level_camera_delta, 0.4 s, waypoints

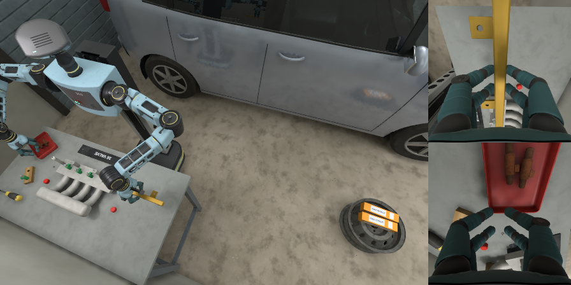R -1135 1047 542, 7 100 -6, 69 0 72, 17, tips 18 -17 131, 19 15 130, -19 16 130, -19 -16 130. L -419 933 248, 0 100 0, -35 0 -94, 13, tips 19 15 131, 19 -14 131, -19 -14 130, -19 15 131. Base. Camera 1950, -6 88 47, 100 6 0

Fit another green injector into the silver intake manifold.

R487485336507494508503t500499500i500502501m500502501r500498501 L500499499500500500487t500478490i500538474m500536475r500464477
